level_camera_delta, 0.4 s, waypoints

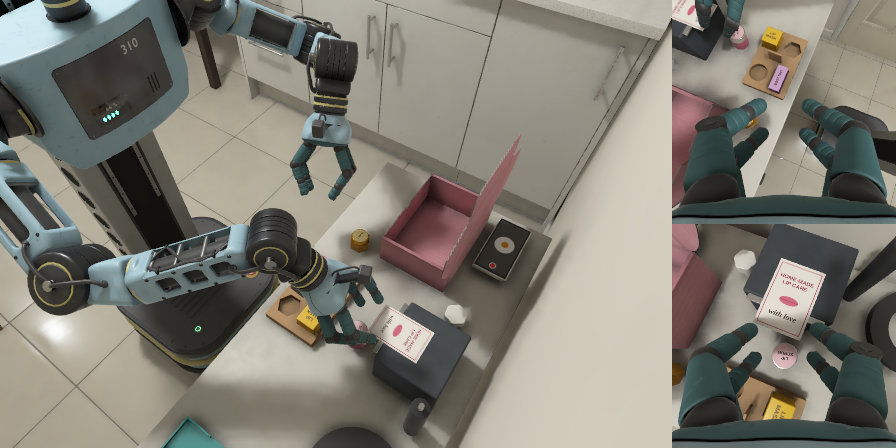R 32 671 317, 57 81 -13, -22 0 -98, 53, tips 19 -35 131, 19 35 131, -19 35 131, -19 -35 131. L -39 616 548, -13 80 -58, -97 0 22, 36, tips 19 26 131, 19 -26 131, -19 -26 131, -19 26 131. Base. Camera 755, -2 80 60, 100 2 0

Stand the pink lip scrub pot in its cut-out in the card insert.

R500541501500500500501t500500500r500500500 L500500500500500500501t500500500i500500501m500501500r500499500
